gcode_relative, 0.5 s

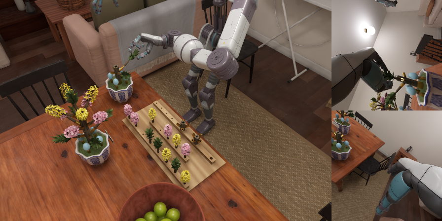R 469 -504 1114, 0 0 -100, 100 0 0, 119, tips 21 -14 152, 30 130 154, 6 130 155. L 565 -88 1035, 93 14 -34, -33 73 -60, 21, tips 22 -28 153, 23 -85 154, 9 -55 84. Base. Camera 1184 900 1866, -42 -50 -76, -75 66 -1

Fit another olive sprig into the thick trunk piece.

T2 G91 G1 X16.1 Y-1.1 Z-9.7 A0.0 B0.0 C0.0 S6.4
